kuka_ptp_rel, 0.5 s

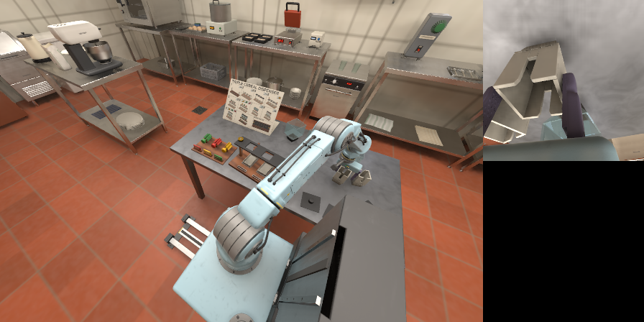R joints 107 65 -12 65 -3 61 -34, -191 -608 82, 0 0 -100, 98 -21 0, 72. Torso joints 534. Base. Camera -20 118 778, 34 -55 -76, -85 -52 0

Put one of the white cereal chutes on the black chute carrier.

PTP_REL {A1 0.02, A2 -0.35, A3 0.09, A4 0.86, A5 0.45, A6 -1.25, A7 0.22}
GRIP(32.0)
